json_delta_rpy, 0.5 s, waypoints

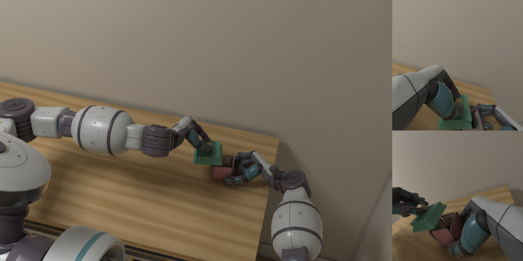R 780 -329 836, -20 86 -47, 97 23 1, 41, tips 22 16 154, 21 101 155, 9 54 91. L 773 -241 946, 32 -62 -71, -89 -46 1, 7, tips 21 -38 153, 24 -74 155, 9 -55 79. Base. Camera -297 -539 2055, 69 22 -69, 32 -95 3

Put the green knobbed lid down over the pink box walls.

{"right": {"position": {"x": 0.1, "y": 0.0, "z": -0.2}, "rotation": {"roll": 0.0, "pitch": -0.1, "yaw": 0.0}, "grip": 0.33, "thumb": {"thumb_x": -1.0, "thumb_y": 1.1, "thumb_z": -0.1}, "index": {"index_x": 0.6, "index_y": -1.2, "index_z": 0.0}, "middle": {"middle_x": 0.0, "middle_y": 0.0, "middle_z": 0.1}}, "left": {"position": {"x": -0.7, "y": -54.8, "z": 0.6}, "rotation": {"roll": -0.1, "pitch": -0.5, "yaw": -2.2}, "grip": 0.00, "thumb": {"thumb_x": 0.9, "thumb_y": -8.2, "thumb_z": -1.8}, "index": {"index_x": 0.8, "index_y": 8.4, "index_z": -2.4}, "middle": {"middle_x": 0.0, "middle_y": 0.0, "middle_z": -0.1}}}
